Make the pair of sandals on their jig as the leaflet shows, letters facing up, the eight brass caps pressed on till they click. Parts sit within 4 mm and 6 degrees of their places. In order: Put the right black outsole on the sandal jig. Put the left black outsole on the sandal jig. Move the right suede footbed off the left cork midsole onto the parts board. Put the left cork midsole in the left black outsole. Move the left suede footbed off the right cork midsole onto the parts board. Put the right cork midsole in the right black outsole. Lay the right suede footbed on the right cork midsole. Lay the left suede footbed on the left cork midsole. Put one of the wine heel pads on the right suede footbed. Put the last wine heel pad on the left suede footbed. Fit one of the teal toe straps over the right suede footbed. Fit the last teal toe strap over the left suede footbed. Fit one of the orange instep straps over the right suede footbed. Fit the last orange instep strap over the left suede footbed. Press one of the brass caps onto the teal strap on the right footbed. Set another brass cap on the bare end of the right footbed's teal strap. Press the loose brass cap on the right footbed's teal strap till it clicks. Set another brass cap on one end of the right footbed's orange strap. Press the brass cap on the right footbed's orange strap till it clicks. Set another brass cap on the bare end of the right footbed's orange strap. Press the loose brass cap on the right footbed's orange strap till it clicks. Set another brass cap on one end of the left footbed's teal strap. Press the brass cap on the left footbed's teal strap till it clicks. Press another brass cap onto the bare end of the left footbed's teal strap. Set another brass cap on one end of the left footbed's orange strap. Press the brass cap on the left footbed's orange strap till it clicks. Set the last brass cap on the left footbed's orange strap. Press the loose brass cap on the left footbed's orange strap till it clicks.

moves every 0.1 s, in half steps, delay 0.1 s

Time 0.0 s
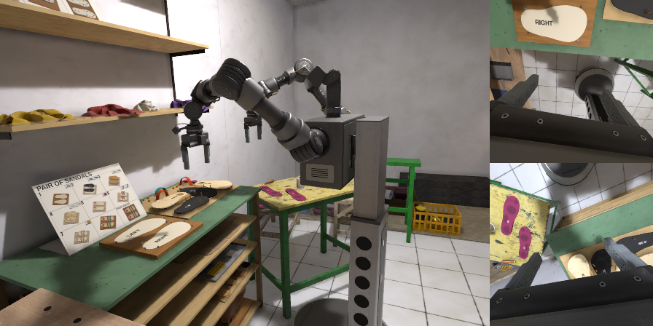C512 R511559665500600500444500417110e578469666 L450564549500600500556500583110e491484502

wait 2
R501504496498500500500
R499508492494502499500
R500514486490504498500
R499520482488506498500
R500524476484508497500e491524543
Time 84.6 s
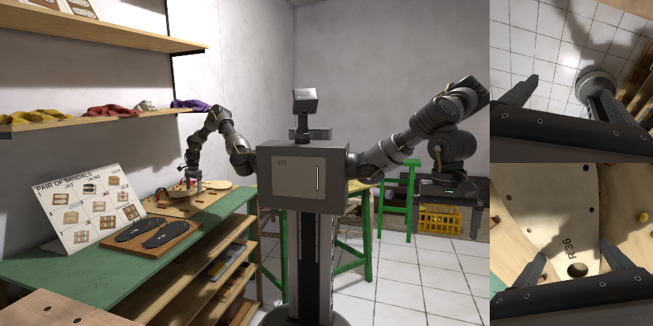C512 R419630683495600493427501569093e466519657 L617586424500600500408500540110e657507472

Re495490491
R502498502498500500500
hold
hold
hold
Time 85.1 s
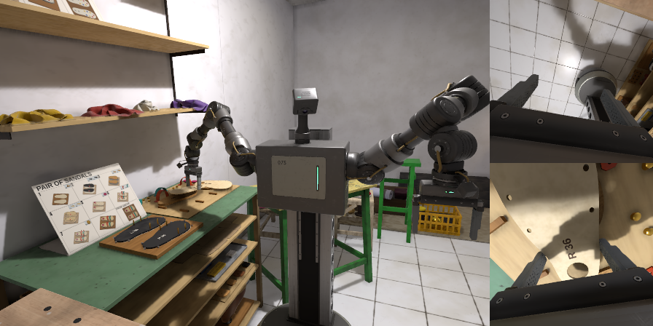C512 R419627683495600493427502569093e465517656 L617586424500600500408500540110e657507472

R499472496e490474476
R500448490500506500500e478448450
R500440474500530500500e469432430
R502452454498558500500e470438426
R500472441498578502500e471450432
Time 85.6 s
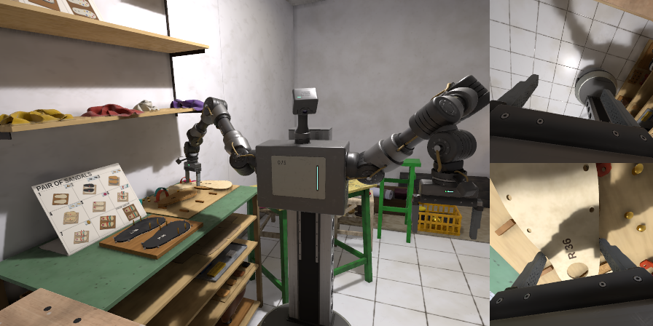C512 R419619679495600494437502577093e460506644 L617586424500600500408500540110e657507472

R501488437496588501500e474462439
R499498435496592501500e475468445
R499500433494594499500e477474447
R501500433496594499500e475476445
R503498434496592499500e473478443
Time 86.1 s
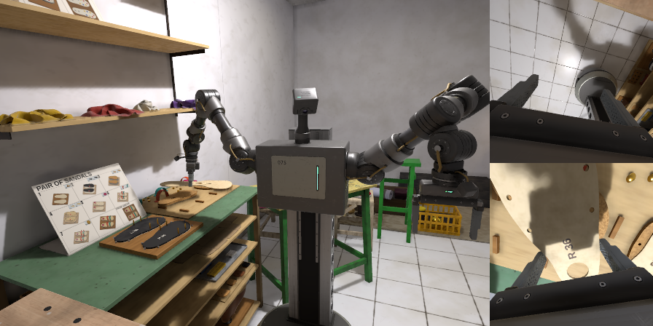C512 R419616662491600497515504599093e453498629 L617586424500600500408500540110e657507472

R503498434496592497500e472480440
R501498433494592497500e472484438
R501500435494592497500e470488436
R501500435496594497500e469490432
R503500436496594497500e468492427
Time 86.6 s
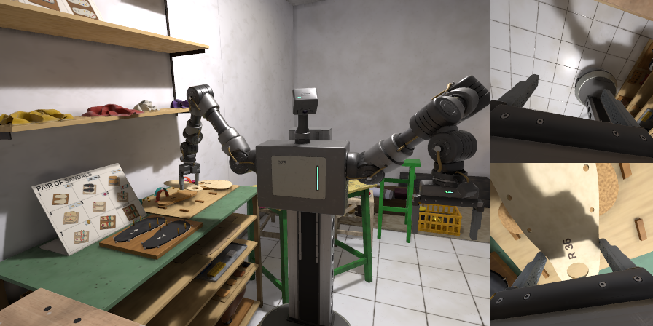C512 R420616647492600501575505565093e446494613 L617586424500600500408500540110e657507472

R504500432494594497500e465496423
R503498434494592497500e462502416
R503500434495592495500e460508414
R503506434495592495500e465512423
R503518436495588495500e469516444
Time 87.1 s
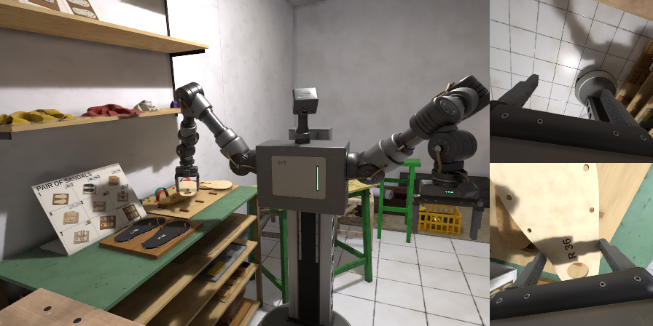C512 R420616631497600502600504492093e437495593 L617586424500600500408500540110e657507472

R503540448495570495500e466528474
R503562462496546497500e455540500
R501570480498522500500e455546517
R499562492500508500500
R500544498
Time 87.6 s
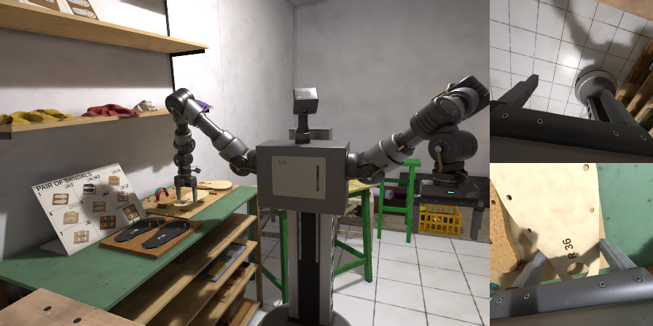C512 R421630621500600500587500450093e427504592 L617586424500600500408500540110e657507472

R502526500500500500500
R502514500
R500510500
hold
hold
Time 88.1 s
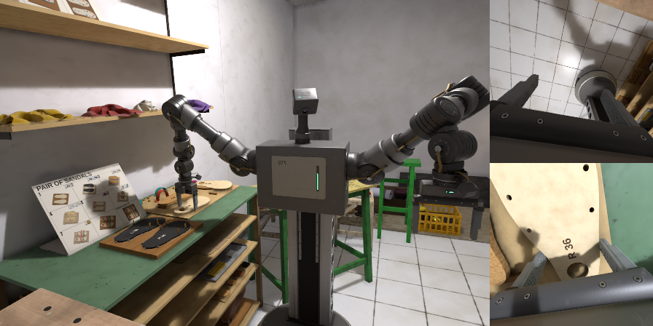C512 R421634621500600500586500450093e424508594 L617586424500600500408500540110e657507472

R500502502
hold
hold
R500502502500500500512
hold
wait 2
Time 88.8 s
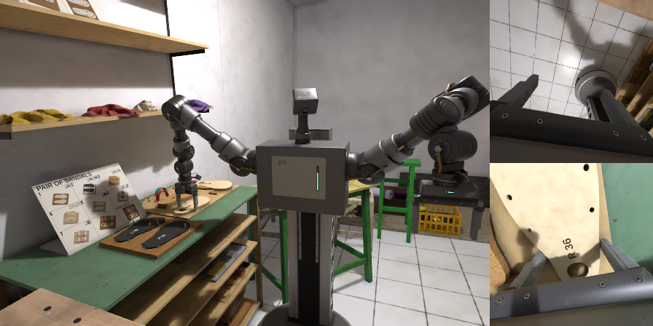C512 R421635621500600500586500450105e424508594 L617586424500600500408500540110e657507472

R500500500
hold
R500492500
R500480500
R500462500
R500446498
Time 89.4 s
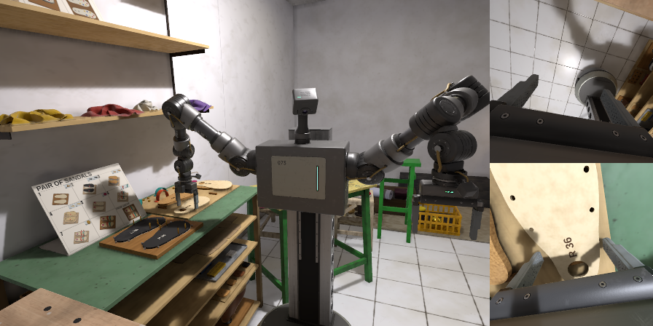C512 R421631621500600500586500450105e427505593 L617586424500600500408500540110e657507472

R502450500
R502470500
hold
hold
hold
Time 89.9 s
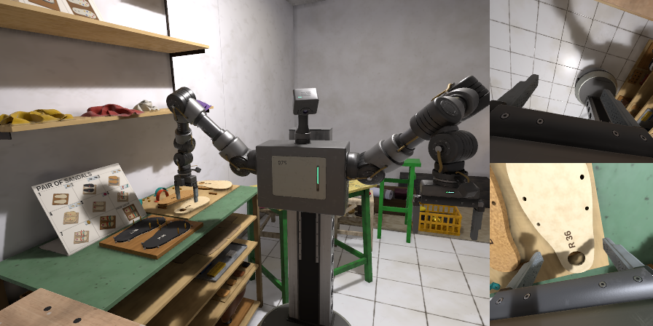C512 R421625621500600500586500450105e431500590 L617586424500600500408500540110e657507472

R493476507
R484452520e521478485
R459456550500502500500
R436482576500504500500
R417500595500506500500
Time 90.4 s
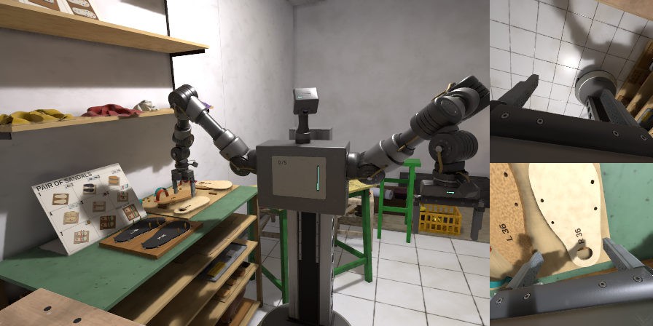C512 R412618631500600500586500448105e433499593 L618587424500600500408500540110e657507472

R410504600500506500500
R413504595e473546564
R423506584502504502500
R445522558
R469538529
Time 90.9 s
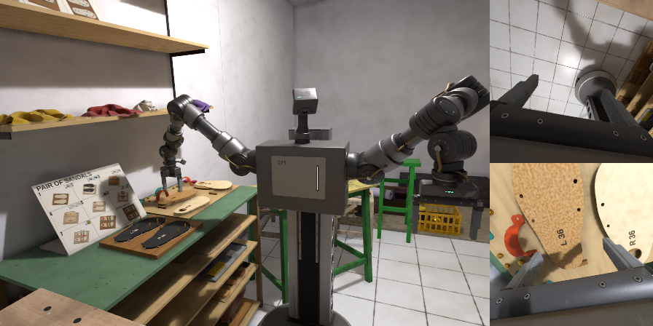C512 R395620650500600500584500445105e427509608 L617586424500600500408500540110e657507472

R488534510
R495516503
R500502500
R502498498500500500500
hold
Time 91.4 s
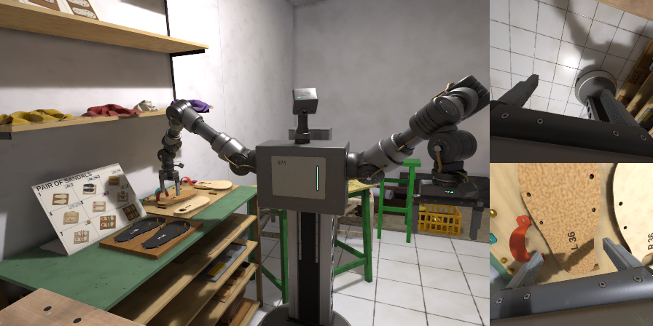C512 R393624651500600500584500445105e425513611 L617586424500600500408500540110e657507472

hold
R500514500
R500526500
R502536500
R500536502
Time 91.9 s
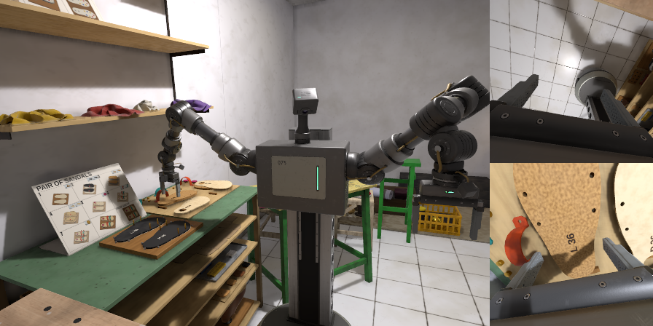C512 R393628651500600500584500445105e424515612 L617586424500600500408500540110e657507472

R500534500
R500528500
hold
hold
R500500500
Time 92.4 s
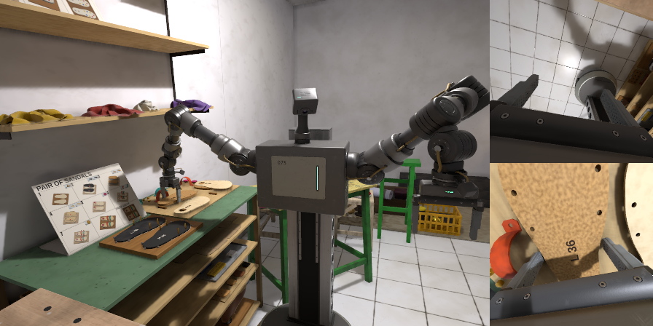C512 R393634651500600500584500445105e422519613 L617586424500600500408500540110e657507472

R500500500500500500460
R500500500500500500460
R500500500500500500460
R500500500500500500490
R500500500500500500490
R500500500500500500490
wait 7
R500492500
R500482500
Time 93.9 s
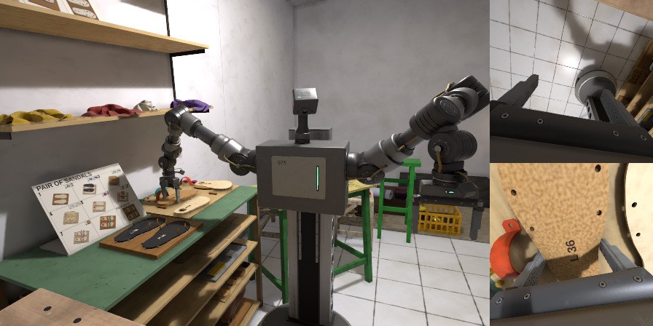C512 R393634651500600500584500446093e422519613 L617586424500600500408500540110e657507472

R502468500
R502462498e509478485
R502470498
R500486500
hold
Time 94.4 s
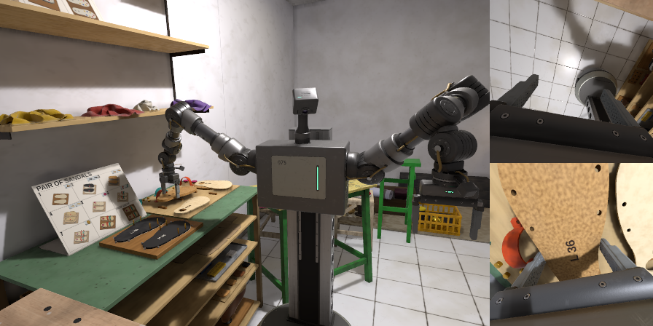C512 R393627651500600500584500445093e424514611 L617586424500600500408500540110e657507472

hold
hold
R501472496
R498446486
R491436456500498500500
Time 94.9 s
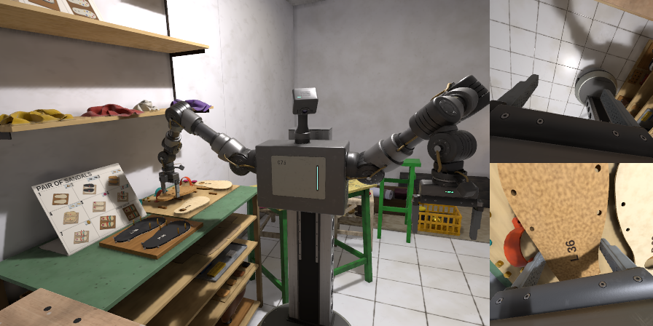C512 R393624651500600500584500445093e425511610 L617586424500600500408500540110e657507472

R487448421
R480470393500496498500e507468424
R476488378500496498500e500478419
R475498372500494498500e499486421
R475500372498494500500e502486427
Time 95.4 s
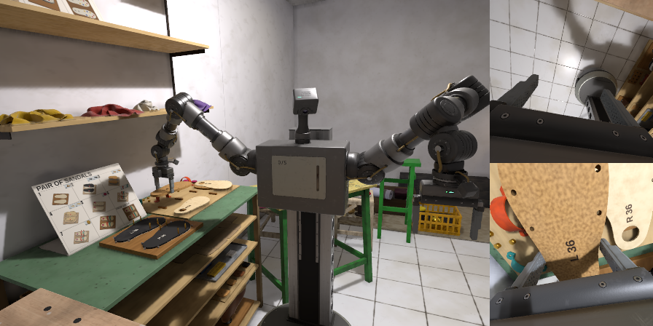C512 R389616629500600501585500448093e428504592 L617586424500600500408500540110e657507472

R477500374498494500500e504490432
R477498374e505492434
R477498372500496500500e505496434
R475498372500494500500e509494451
R475500372e510492477
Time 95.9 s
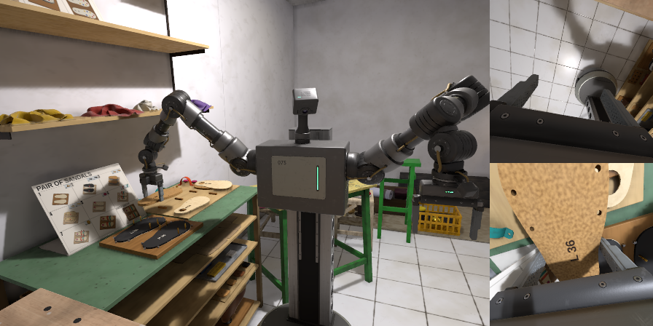C512 R383616597501600501587500451093e429502576 L617586424500600500408500540110e657507472

R475500374498494502500e506496491
R477500376498494502500e497502495
R477504376500494500500e486512502
R478514381500496500500e475526506
R482526395498496500500e467538502
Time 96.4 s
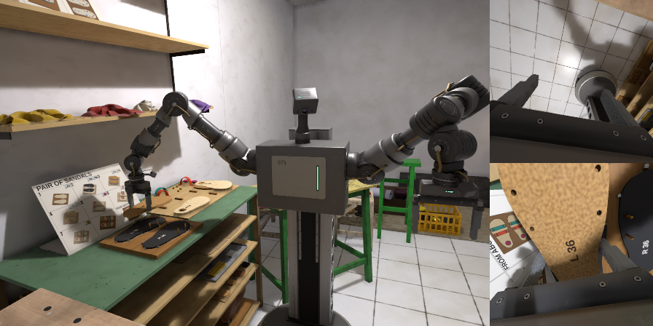C512 R377616566501600500589500455093e427504575 L617586424500600500408500540110e657507472

R487536425e465542502
R492540454e467538502
R496528479e477526502
Re491510503
hold
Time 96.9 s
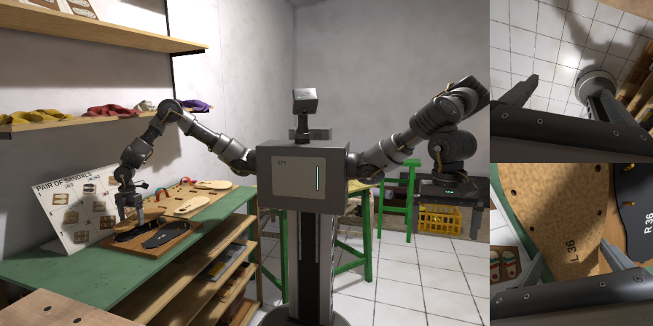C512 R375624552501600500590499457093e421511575 L617586424500600500408500540110e657507472

hold
hold
R502504500502498500500
R502510500e493508507
R502512500e489512514
